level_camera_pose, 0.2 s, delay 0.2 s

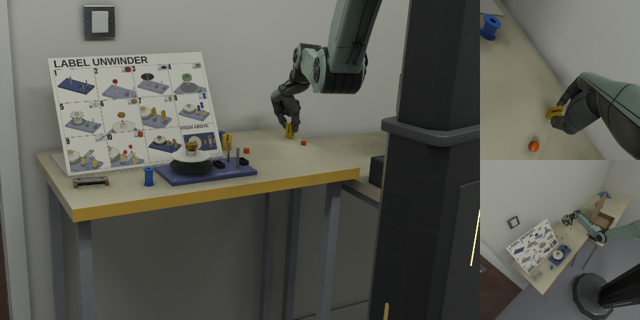R 168 478 1840, 24 96 16, -55 0 83, 10, tips 20 36 149, 21 78 150, 8 52 88, -13 48 78. Base. Camera 1372, 1 31 95, 100 -4 0
R542620710524596516445500583010t500500500i500500500m500500500r500500500 B500500500

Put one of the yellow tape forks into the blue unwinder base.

R542614707524596516445500583000t501517495i502484495m500500494r500500495
